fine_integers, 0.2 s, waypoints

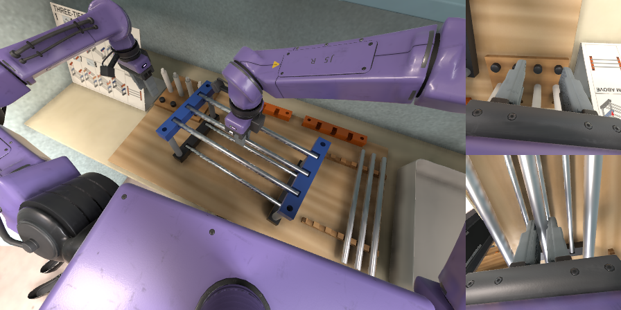R 369 88 195, 0 0 -100, 97 -24 0, 15. L 459 459 174, 0 0 -100, 23 97 0, 49. Base. Head 20 64. Camera 106 22 635, 42 15 -90, 34 -94 0
36886,8828,19492,-24717,-19353,54,1500,45924,45896,17429,3652,31188,12,4871,0,0,0,3486,11148

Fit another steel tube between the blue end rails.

37083,8765,19429,-24733,-19362,35,0,46107,45869,17347,3655,31211,13,4871,19,-1,-3,3486,11148
